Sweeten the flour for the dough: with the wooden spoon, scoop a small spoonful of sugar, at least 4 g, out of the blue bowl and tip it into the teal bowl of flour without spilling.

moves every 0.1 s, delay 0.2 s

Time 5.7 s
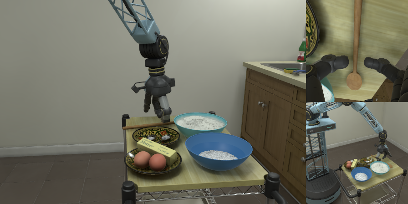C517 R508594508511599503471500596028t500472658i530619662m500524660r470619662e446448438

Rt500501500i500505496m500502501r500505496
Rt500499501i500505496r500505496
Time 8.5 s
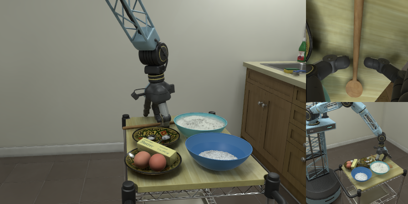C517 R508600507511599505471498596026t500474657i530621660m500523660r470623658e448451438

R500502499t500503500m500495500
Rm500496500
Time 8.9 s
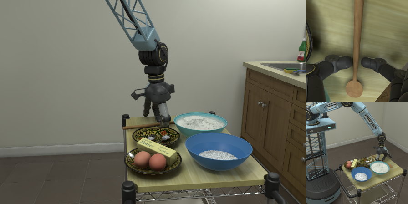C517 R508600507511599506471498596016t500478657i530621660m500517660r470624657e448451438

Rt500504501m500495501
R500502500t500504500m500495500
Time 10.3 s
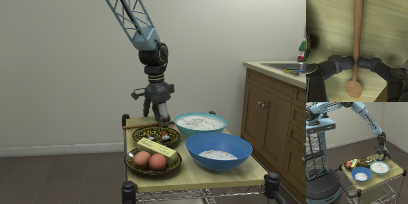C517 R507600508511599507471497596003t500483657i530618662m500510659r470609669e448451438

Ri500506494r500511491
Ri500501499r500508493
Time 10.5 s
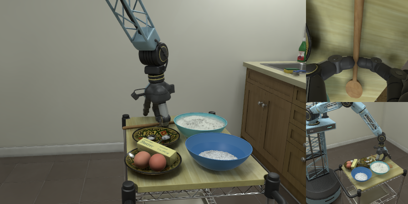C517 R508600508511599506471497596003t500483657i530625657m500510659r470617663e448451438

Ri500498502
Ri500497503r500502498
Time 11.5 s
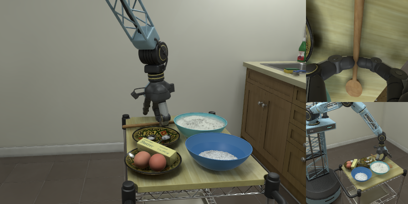C517 R508598507511599505471498596003t500483657i530626656m500510659r470626655e447450438

R501448498496500511500
R502449488496500513500
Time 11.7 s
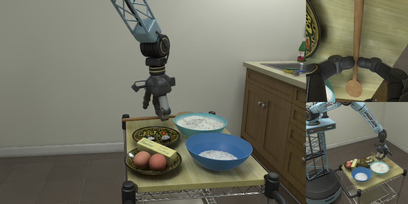C517 R508590507508600505471498596003t500483657i530626656m500510659r470626655e448446435

R502454475495500513500
R502466461495499512500
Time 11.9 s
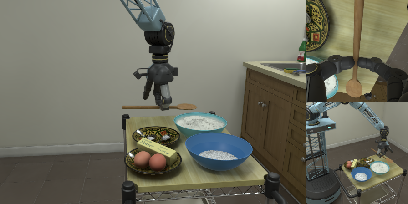C517 R508580507501600502471498596003t500483657i530626656m500510659r470626655e449443431

R500479452495499511500
R500487447495499510500
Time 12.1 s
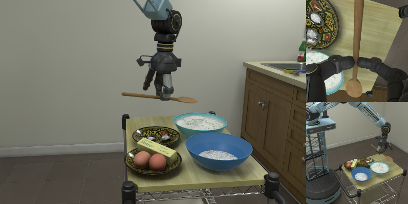C517 R508570502493600499471499596003t500483657i530626656m500510659r470626655e450440427

R500489445495499510500
R501490445494498510500
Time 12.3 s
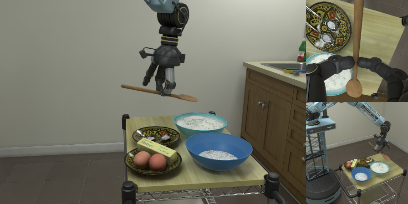C517 R508566493486599496470500596003t500483657i530626656m500510659r470626655e452438421

R501489445494498510500
R502490445494499509500
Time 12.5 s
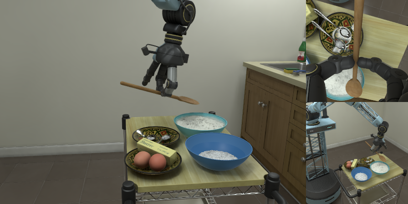C517 R507563482480598493470501595003t500483657i530626656m500510659r470626655e454435415

R502490445495499509500
R502490445495498509500
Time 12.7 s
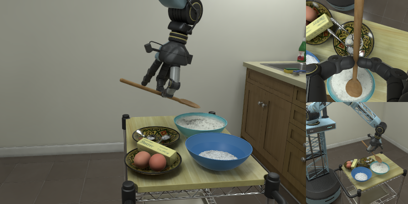C517 R508561471474596489468502595003t500483657i530626656m500510659r470626655e456433410

R502490446495498509500
R502490446494498509500
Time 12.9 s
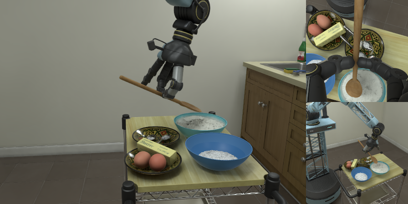C517 R508559460468594486467503594003t500483657i530626656m500510659r470626655e457432405

R503491445494498510500
R504492447494498510500
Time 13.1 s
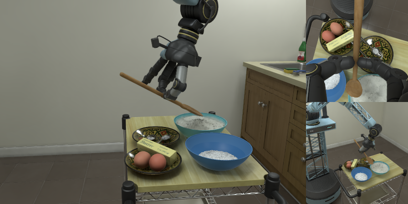C517 R508557449463591483466504594003t500483657i530626656m500510659r470626655e458431400

R505496449494498510500
R506504460494498511500
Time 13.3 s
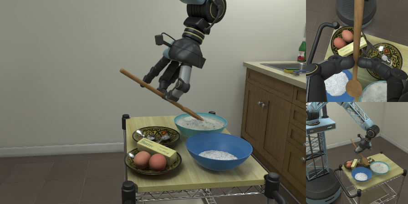C517 R508555438458588479464505593003t500483657i530626656m500510659r470626655e460430396

R508512472494498512500
R508515486496499510500
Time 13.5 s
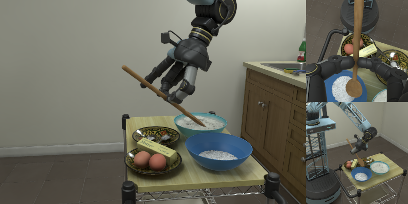C517 R509553428452584475462506592003t500483657i530626656m500510659r470626655e461431392

R505513496497500507500
R502507500
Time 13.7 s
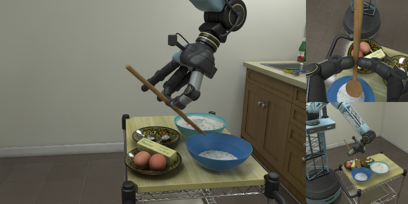C517 R511555421446579471461506592003t500483657i530626656m500510659r470626655e465437391

hold
hold
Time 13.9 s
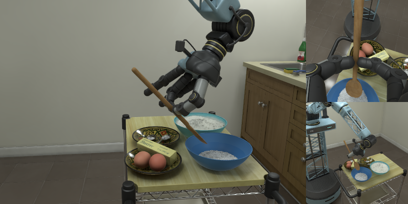C517 R512558420442575470460506592003t500483657i530626656m500510659r470626655e468442392

hold
R500504500
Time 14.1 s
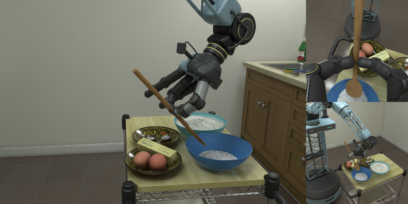C517 R512559420441575469460506592003t500483657i530626656m500510659r470626655e469444392

R501509500
R502516500499500501500
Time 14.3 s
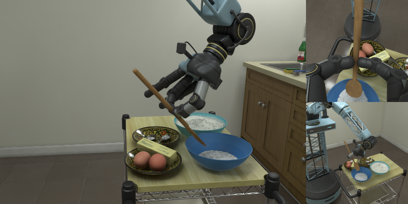C517 R512559420441575469460506592003t500483657i530626656m500510659r470626655e469444392

R502522500
R503525500500500501500
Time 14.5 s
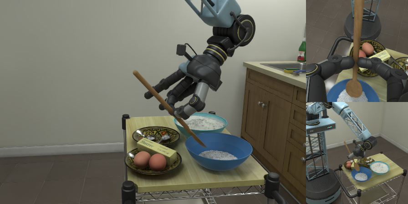C517 R512561420441575469460506592003t500483657i530626656m500510659r470626655e470445393

R504523500500500501500
R505519501501500498500
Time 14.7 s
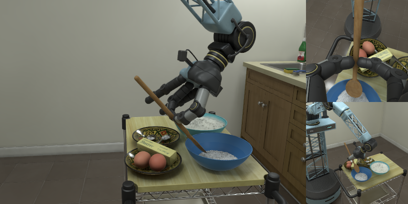C517 R513565420440574469460507591003t500483657i530626656m500510659r470626655e471449394

R506517502501500495500
R505514502503500491500
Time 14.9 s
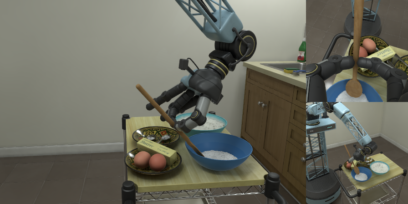C517 R513570420440573469460506592003t500483657i530626656m500510659r470626655e473453394

R505514501505500488500e492482499
R506513501505500486500e490477498
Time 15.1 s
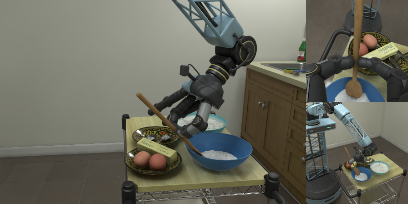C517 R515573421442575469460507592003t500483657i530626656m500510659r470626655e473454395

R506512503505500486500
R508510504504500488500
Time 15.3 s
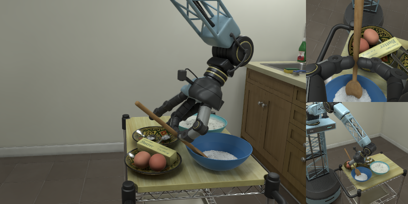C517 R516577421448580472461507592003t500483657i530626656m500510659r470626655e472451394

R510509504503500490500
R512507506503500492500
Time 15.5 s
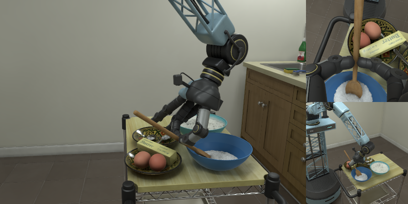C517 R517580422456586474462508592003t500483657i530626656m500510659r470626655e470447394

R512505506503500494500
R511504505503500493500
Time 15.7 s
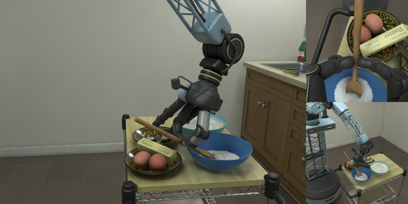C517 R519582423462589476462509592003t500483657i530626656m500510659r470626655e469445394

R510503504503500491500
R507502504504499489500
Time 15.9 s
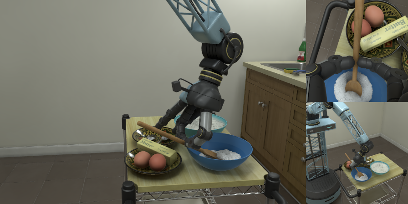C517 R522583424466591478463509592003t500483657i530626656m500510659r470626655e469445394

R506502504504499488500
R505502503505500487500
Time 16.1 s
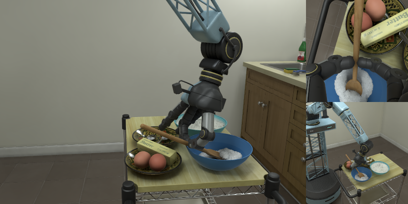C517 R524584425471594480464509593003t500483657i530626656m500510659r470626655e469444394

R504501503505500487500
R503498501504500487500
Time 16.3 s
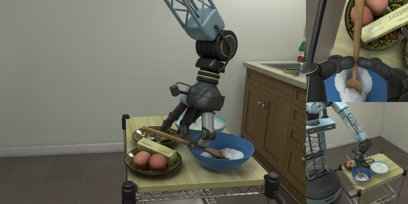C517 R526584426479596482464509593003t500483657i530626656m500510659r470626655e467440394

R500496500504500489500
R497492499503500491500
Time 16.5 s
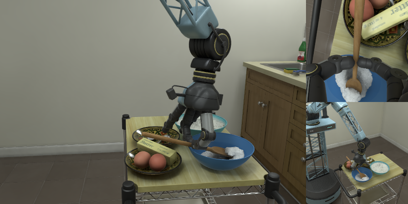C517 R527585426488598485465510593003t500484657i530626656m500510659r470626655e464436393

R494488497502500492500
R491485496501499492500
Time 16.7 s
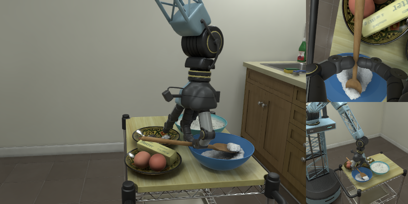C517 R527584427496599488466510593003t500484657i530626656m500510659r470626655e462432394

R488484495500499492500
R487484495499500492500
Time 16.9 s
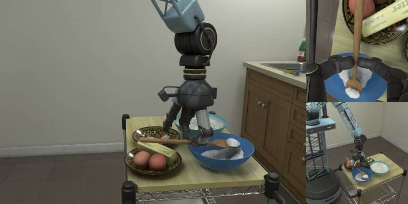C517 R527582426502599489466510594003t500484657i530626656m500510659r470626655e458428394

R487485495499500492500
R490488496499500493500
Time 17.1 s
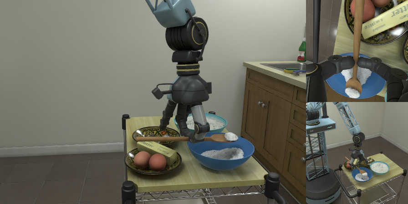C517 R524579425507599490466512593003t500484657i530626656m500510659r470626655e454423394

R493492496499500496500
hold
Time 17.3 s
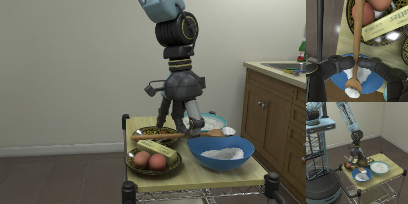C517 R522576424513599489467515593003t500484657i530626656m500510659r470626655e449418396

R500499499
R500499500500500500500
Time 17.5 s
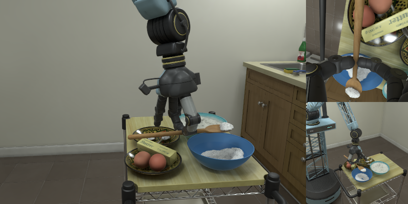C517 R520574424517598489468516593003t500484657i530626656m500510659r470626655e446415398

hold
hold
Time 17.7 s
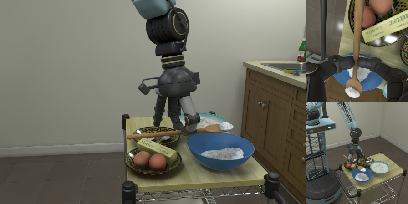C517 R520574423517598488468516593003t500484657i530626656m500510659r470626655e446415398

hold
hold
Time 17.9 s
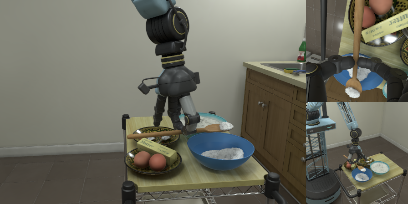C517 R520574423517598489468516593003t500484657i530626656m500510659r470626655e445415398

R499500504500500499500
R498499509
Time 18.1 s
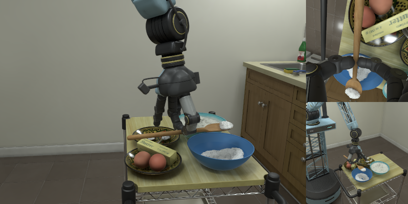C517 R520574423517598489468516593003t500484657i530626656m500510659r470626655e445415398

R496498519500500498500
R495498527500500497500
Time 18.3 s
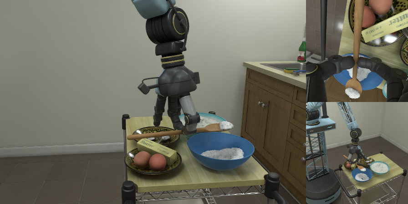C517 R520574424517598489468517593003t500484657i530626656m500510659r470626655e445415398

R493498536500500497500
R492498541
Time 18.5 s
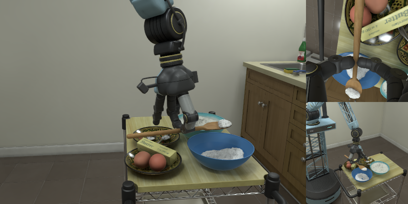C517 R520573427518598489468517593003t500484657i530626656m500510659r470626655e444415401

R491498543
R491499544
